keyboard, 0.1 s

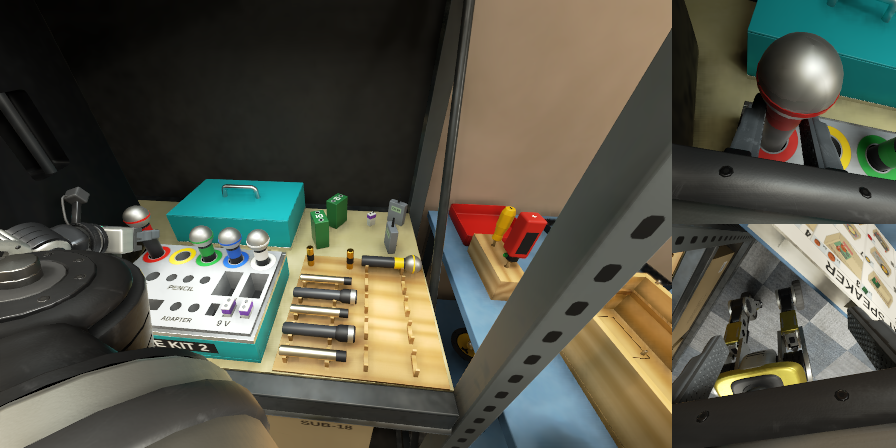R 276 177 -17, 0 100 0, 73 0 -68, 110. L -446 369 478, 8 53 85, 100 0 -9, 30. Base. Head 43 35. Camera 1343, 0 58 81, 100 0 0

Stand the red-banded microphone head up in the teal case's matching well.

L> f13 x10
